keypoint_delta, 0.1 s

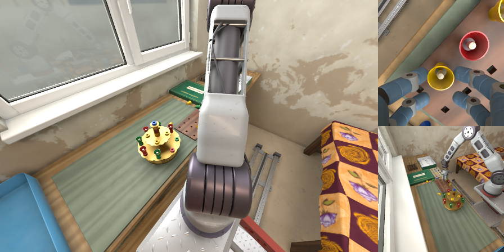R 125 566 653, 0 100 0, -99 0 -14, 31, tips 19 -23 147, 18 24 146, -18 23 147, -18 -23 147. Base. Head -53 45. Camera 623, 0 71 71, 100 0 0

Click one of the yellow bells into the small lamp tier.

R500502501488499498513499501t500505499i500494499m500493499r500506499 B500500500
